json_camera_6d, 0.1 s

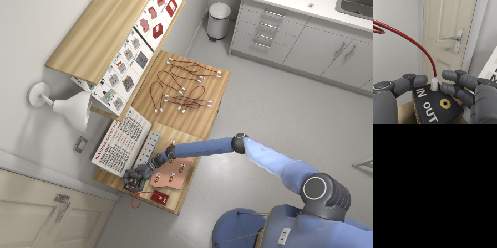R -368 385 1498, -77 61 -15, -63 -73 27, 26, tips 0 -26 160, 15 23 160, -15 23 160. Base. Camera 2438, 0 -38 -93
{"arm": {"position": [-0.368, 0.385, 1.498], "rotation": [-0.058, -0.306, -0.950, -0.630, -0.728, 0.272], "gripper": 0.026, "thumb": [0.000, -0.026, 0.160], "index": [0.015, 0.023, 0.160], "middle": [-0.015, 0.023, 0.160]}, "base": [0.000, 0.000, 0.000]}

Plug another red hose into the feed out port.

{"arm": {"position": [-0.364, 0.381, 1.497], "rotation": [-0.058, -0.305, -0.950, -0.629, -0.728, 0.272], "gripper": 0.025, "thumb": [0.000, -0.025, 0.159], "index": [0.015, 0.023, 0.160], "middle": [-0.015, 0.024, 0.160]}, "base": [0.000, 0.000, 0.000]}
